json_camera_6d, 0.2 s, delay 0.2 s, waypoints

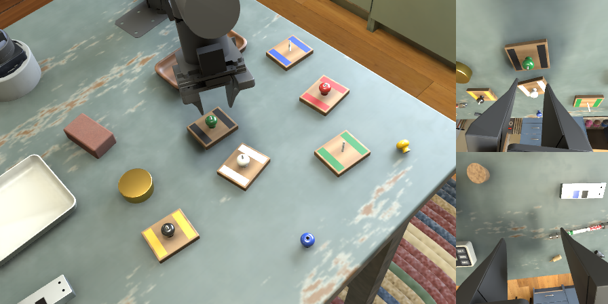R -292 206 464, 5 50 86, 69 -65 34, 75. L -19 -68 695, 18 82 55, 96 -26 8, 38. Camera 586, -9 -57 -82
{"right": {"position": [-0.292, 0.206, 0.464], "rotation": [-0.726, -0.574, 0.379, 0.686, -0.646, 0.335], "gripper": 0.075}, "left": {"position": [-0.019, -0.068, 0.695], "rotation": [-0.207, -0.516, 0.831, 0.962, -0.262, 0.077], "gripper": 0.038}}

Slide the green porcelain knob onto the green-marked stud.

{"right": {"position": [-0.292, 0.206, 0.464], "rotation": [-0.726, -0.574, 0.379, 0.686, -0.646, 0.335], "gripper": 0.075}, "left": {"position": [-0.020, -0.069, 0.702], "rotation": [-0.207, -0.516, 0.831, 0.962, -0.262, 0.077], "gripper": 0.038}}
